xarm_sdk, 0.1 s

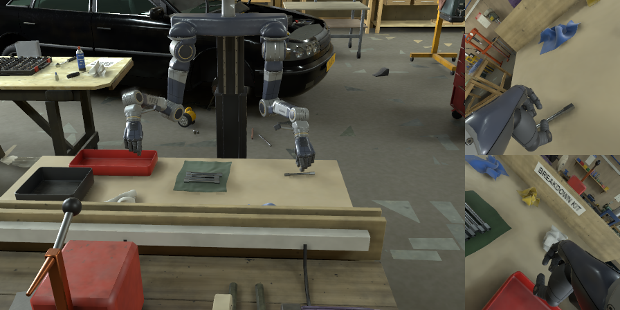R 448 -358 932, 0 0 -100, 99 17 0, 9, tips 18 30 106, 18 64 107, 6 43 74, -10 41 65, -22 39 59. L 406 324 849, 0 0 -100, -98 -18 0, 12, tips 17 -28 106, 17 -67 108, 6 -44 74, -10 -40 66, -21 -39 60. Base. Camera 2168 138 1744, -90 -5 -43, -5 100 -1
right.set_servo_cartesian([447.7, -357.7, 931.9, 179.9, -0.2, 99.9])
right.set_gripper_position(80)
right.move_thumb(17.7, 29.6, 106.4)
right.move_index(18.2, 64.0, 107.4)
right.move_middle(6.4, 43.4, 73.8)
right.move_ring(-9.9, 40.7, 65.4)
right.move_little(-21.7, 39.2, 59.3)
left.set_servo_cartesian([405.8, 323.5, 849.1, 179.8, 0.3, -79.4])
left.set_gripper_position(109)
left.move_thumb(17.2, -27.8, 106.1)
left.move_index(17.2, -66.7, 107.8)
left.move_middle(6.4, -43.7, 73.9)
left.move_ring(-9.8, -39.9, 66.1)
left.move_little(-21.2, -38.9, 59.5)
base.move(0.0, 0.0, 0.0)

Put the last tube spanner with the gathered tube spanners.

right.set_servo_cartesian([447.7, -357.7, 931.9, 179.9, -0.3, 99.9])
right.set_gripper_position(79)
right.move_thumb(17.6, 30.3, 106.1)
right.move_index(18.2, 63.2, 107.4)
right.move_middle(6.4, 43.4, 73.9)
right.move_ring(-9.9, 40.8, 65.3)
right.move_little(-21.2, 39.2, 58.7)
left.set_servo_cartesian([405.6, 322.9, 845.2, 179.8, 0.2, -79.4])
left.set_gripper_position(108)
left.move_thumb(17.1, -27.7, 106.2)
left.move_index(17.0, -66.7, 107.7)
left.move_middle(6.4, -43.8, 73.8)
left.move_ring(-9.9, -40.2, 65.4)
left.move_little(-20.9, -38.9, 59.5)
base.move(0.0, 0.2, 0.0)
